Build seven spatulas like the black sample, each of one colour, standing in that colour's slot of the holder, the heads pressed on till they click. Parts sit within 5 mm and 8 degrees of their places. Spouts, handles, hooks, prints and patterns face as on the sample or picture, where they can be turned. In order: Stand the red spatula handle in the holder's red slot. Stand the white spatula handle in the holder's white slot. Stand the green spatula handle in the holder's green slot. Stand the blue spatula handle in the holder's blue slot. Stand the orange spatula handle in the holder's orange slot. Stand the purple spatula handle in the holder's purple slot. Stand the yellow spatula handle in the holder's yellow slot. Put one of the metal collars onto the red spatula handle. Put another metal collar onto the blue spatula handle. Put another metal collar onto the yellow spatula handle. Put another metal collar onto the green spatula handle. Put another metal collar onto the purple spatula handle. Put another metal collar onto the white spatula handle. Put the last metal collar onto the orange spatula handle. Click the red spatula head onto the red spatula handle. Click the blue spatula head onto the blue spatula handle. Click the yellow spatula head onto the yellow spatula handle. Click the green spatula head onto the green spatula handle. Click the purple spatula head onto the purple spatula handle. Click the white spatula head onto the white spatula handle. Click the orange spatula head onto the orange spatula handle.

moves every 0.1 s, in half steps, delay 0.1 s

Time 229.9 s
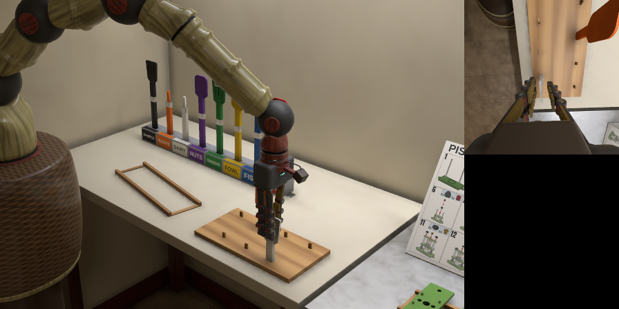C524 R526693572500600500567500574026e443563594

R496496499
hold
hold
hold
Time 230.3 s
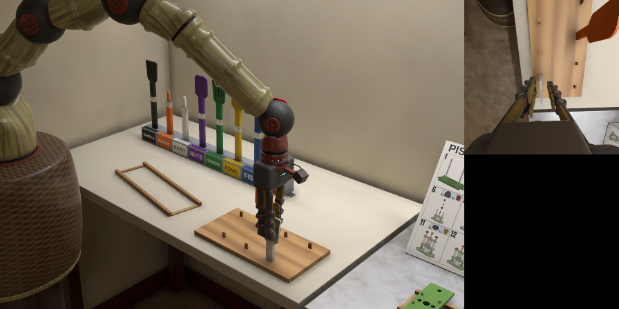C524 R525693572500600500567500574025e443563594

hold
hold
hold
hold
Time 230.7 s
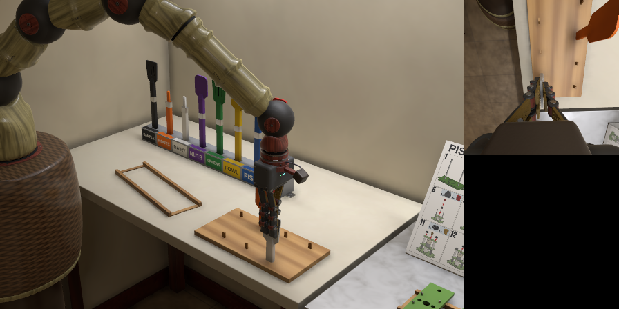C524 R525693572500600500567500574003e443563594

hold
hold
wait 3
R498480499
R496464501
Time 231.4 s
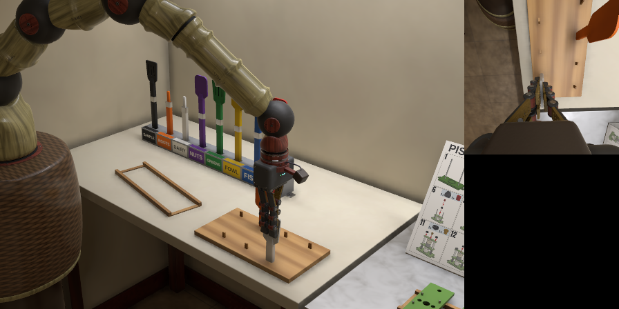C524 R525693572500600500567500574003e443563594

R493442511
R485434525
R475438555
R458456586
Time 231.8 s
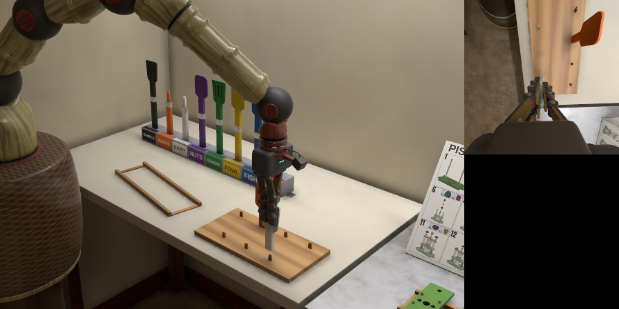C524 R525683574500600500567500574003e440556596

R449466611
R445464620
R444462622
R443464619
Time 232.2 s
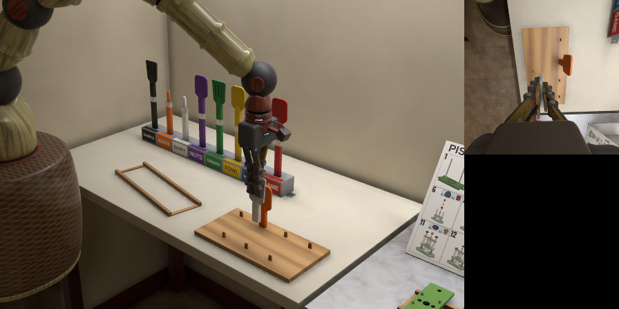C524 R515676595500600499567500574003e432545608

R443464619
R445464620
R444464622
R444464622
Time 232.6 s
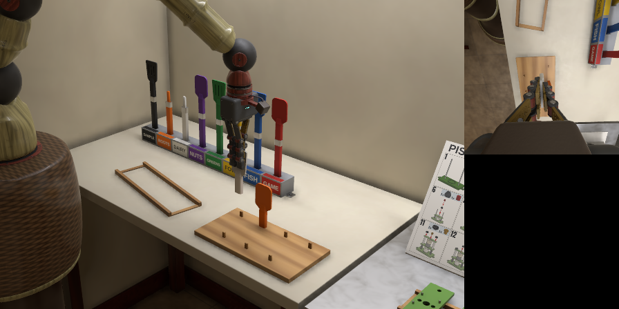C524 R504669620500600499567500574003e422536619

R444464622
R444464622
R442464623
R444464622
